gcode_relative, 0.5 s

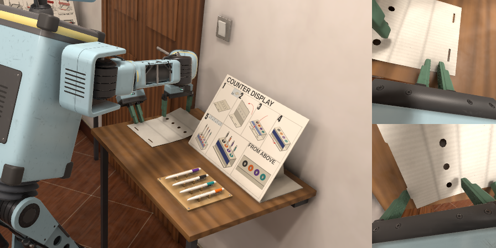R 637 -174 44, -2 1 -100, -90 43 3, 110. L 513 -72 18, -29 -61 -74, -91 43 0, 16. Base. Camera -889 -1028 849, 79 42 -44, 50 -86 8

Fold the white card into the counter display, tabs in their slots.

T1 G91 G1 X-24.1 Y9.9 Z23.5
T2 G91 G1 X0.4 Y0.1 Z0.0
